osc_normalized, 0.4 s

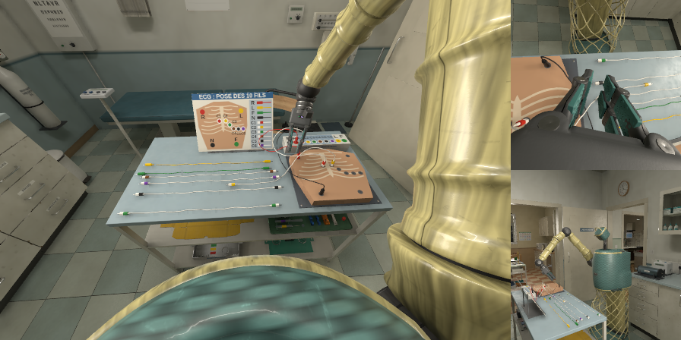R 632 -237 1018, -54 27 -80, 44 90 0, 21. Base. Head -8 47. Camera 129 -12 1455, 68 -9 -73, -14 -99 0

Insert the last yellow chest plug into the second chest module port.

[-0.014, 0.303, -0.059, 0.224, 0.256, -0.700, 0.64, 0.000, 0.000, 0.000, 0.000, 0.000]
